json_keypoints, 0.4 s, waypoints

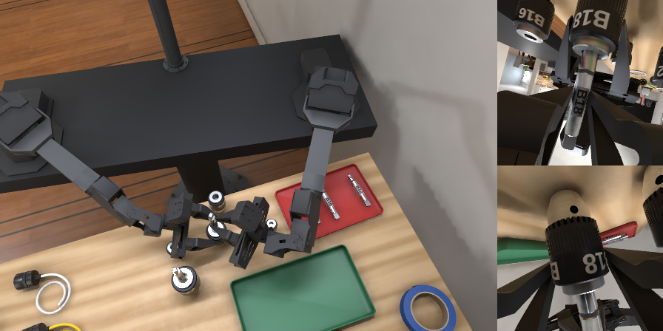R 457 86 68, 17 87 -46, -98 19 0, 49. L 462 89 135, -47 -81 -36, 87 -50 -1, 16. Camera 737 149 865, -49 4 -87, 15 99 -4
{"right": {"points": [437.1, -18.0, 123.1, 491.1, 79.9, 67.4, 423.4, 93.1, 67.7]}, "left": {"points": [518.2, 185.6, 177.5, 477.2, 79.8, 134.6, 446.0, 97.8, 135.0]}}

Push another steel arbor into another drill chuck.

{"right": {"points": [437.3, -17.8, 123.0, 489.1, 80.5, 67.4, 425.7, 92.9, 67.7]}, "left": {"points": [518.1, 185.6, 171.9, 475.2, 80.9, 129.0, 447.7, 96.8, 129.4]}}
